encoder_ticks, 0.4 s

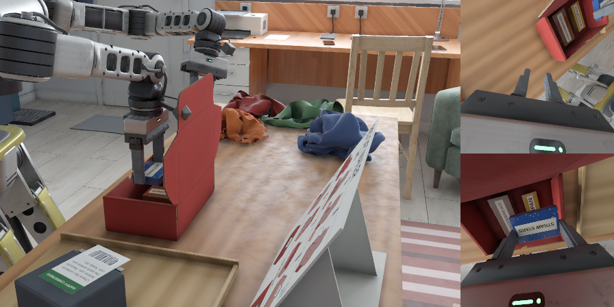R joints 95 46 -108 113 88 -75 82, 395 -173 120, -1 0 -100, -26 -97 0, 82. L joints 76 40 -73 87 101 -85 -16, 475 128 178, -12 -41 -91, -86 -42 31, 30. Torso joints 418. Base. Camera 579 -1168 534, -2 93 -35, 100 2 1
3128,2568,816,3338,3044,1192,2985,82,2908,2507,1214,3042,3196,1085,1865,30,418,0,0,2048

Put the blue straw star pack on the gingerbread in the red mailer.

3085,2383,828,3222,3039,1212,3056,72,2909,2507,1215,3043,3197,1084,1866,30,416,0,0,2048
